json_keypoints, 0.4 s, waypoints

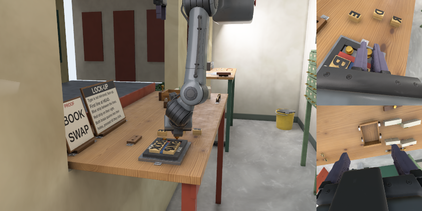R 446 -294 550, 0 0 -100, 0 -100 0, 94. L 168 462 70, 22 -82 -53, -96 -26 0, 14. Base. Camera -73 1505 395, 28 -94 -21, -96 -29 -1
{"right": {"points": [446.5, -293.9, 670.4, 446.5, -236.9, 550.4, 446.4, -350.9, 550.4]}, "left": {"points": [141.0, 560.1, 134.6, 151.1, 457.8, 70.5, 184.4, 466.9, 70.4]}, "base": [0.0, 0.0, 0.000]}

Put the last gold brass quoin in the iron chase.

{"right": {"points": [446.4, -293.9, 670.4, 446.5, -236.9, 550.4, 446.4, -350.9, 550.5]}, "left": {"points": [142.1, 559.9, 112.3, 159.2, 459.6, 47.8, 178.8, 465.0, 47.8]}, "base": [0.1, 0.0, 0.000]}
